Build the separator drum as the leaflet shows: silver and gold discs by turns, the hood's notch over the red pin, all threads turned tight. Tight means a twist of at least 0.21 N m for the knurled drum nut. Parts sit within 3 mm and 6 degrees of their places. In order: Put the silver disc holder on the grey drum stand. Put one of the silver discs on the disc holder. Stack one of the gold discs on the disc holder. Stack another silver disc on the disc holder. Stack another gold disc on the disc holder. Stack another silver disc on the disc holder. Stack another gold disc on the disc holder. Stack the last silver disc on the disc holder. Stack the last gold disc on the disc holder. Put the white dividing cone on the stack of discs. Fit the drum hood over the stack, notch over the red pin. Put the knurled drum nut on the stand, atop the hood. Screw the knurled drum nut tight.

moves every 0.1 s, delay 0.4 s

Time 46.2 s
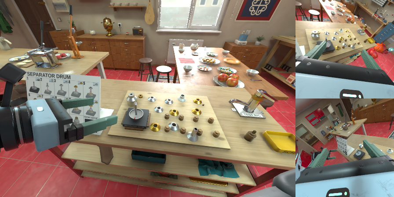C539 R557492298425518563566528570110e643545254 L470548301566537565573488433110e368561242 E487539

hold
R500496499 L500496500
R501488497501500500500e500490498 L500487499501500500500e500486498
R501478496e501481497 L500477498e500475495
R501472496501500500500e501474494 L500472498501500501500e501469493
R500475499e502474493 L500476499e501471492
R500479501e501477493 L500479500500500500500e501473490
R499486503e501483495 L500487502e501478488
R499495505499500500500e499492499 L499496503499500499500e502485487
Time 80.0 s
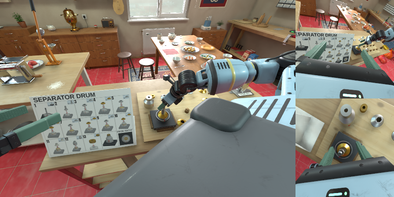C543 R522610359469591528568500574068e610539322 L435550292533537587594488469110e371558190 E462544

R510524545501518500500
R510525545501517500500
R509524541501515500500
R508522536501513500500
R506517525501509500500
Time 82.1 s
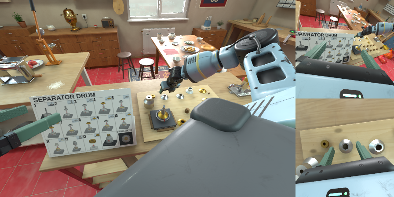C543 R531628400488590542596500528068e585532337 L435550292533537587594488469110e371558190 E462544

R499513500
R499520501
R499523502
R499520503
R499514504
R499507502
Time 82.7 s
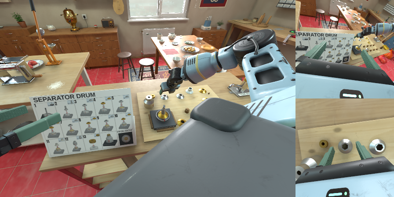C543 R531631400488590542596500528068e584533338 L435550292533537587594488469110e371558190 E462544

hold
hold
hold
hold
R500500500500500500481
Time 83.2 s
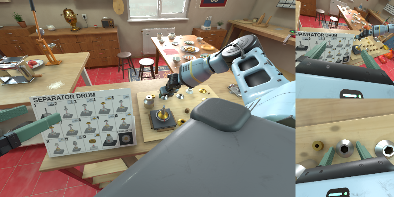C543 R531639401488590542596500528068e579537340 L435549292533537587594488469110e371558190 E462544

hold
hold
hold
hold
hold
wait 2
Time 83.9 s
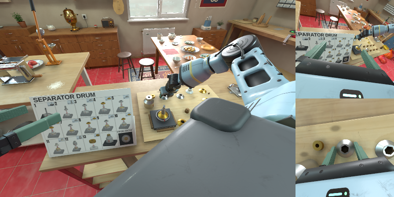C543 R531639401488590542596500528055e579537340 L435550292533537587594488469110e371558190 E462544

R500494500500500500490
R500486500
R500474498
R499464494
R498459484500498500500
R495461473500497500500
R493466463500496500500
R492472457499496500500
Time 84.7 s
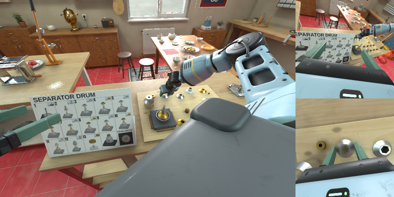C543 R531631401487590543596500528055e584532337 L435549292533537587594488469110e371558190 E462544

R492475454499496500500
R492477454499495500500
R491479452499495500500
R491484451499496500500
R492491454500497500500
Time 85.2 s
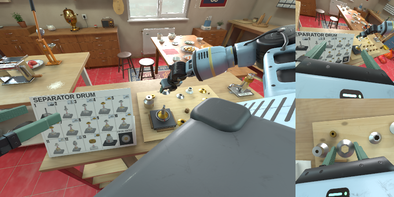C543 R528612383485590542594500534055e599528329 L435550292533537587594488469110e371558190 E462544

R493496459500497500500
R495500470
R497501482499499500500
R498502491
hold
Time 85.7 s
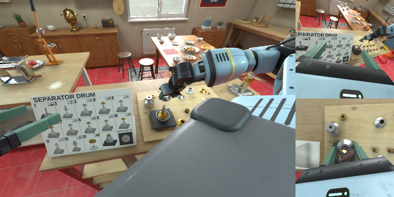C543 R523604358481589541591500541055e606531324 L435550292533537587594488469110e371558190 E462544

hold
hold
hold
R499505500
R499512500
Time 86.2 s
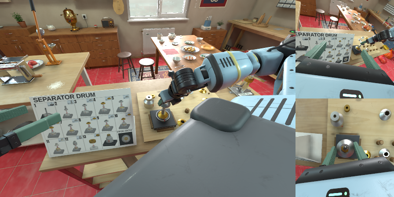C543 R522604351481590540591501542055e606531324 L435549292533537587594488469110e371558190 E462544

R499521499
R499527499
R500526499
R500522500
R500522500
R500523500
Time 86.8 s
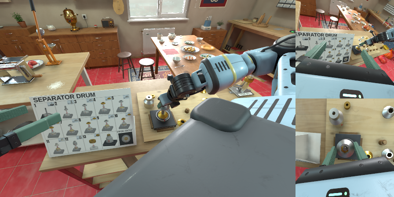C543 R521612351481590540591501542055e602530327 L435550292533537587594488469110e371558190 E462544

R500520500501500499500
R500514499
R501508500500500500500
hold
hold
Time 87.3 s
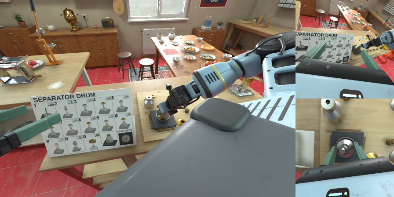C543 R521624351481590540591500543055e596532332 L435549292533537587594488469110e371558190 E462544

R500500500
R500500500500500500513
hold
hold
hold
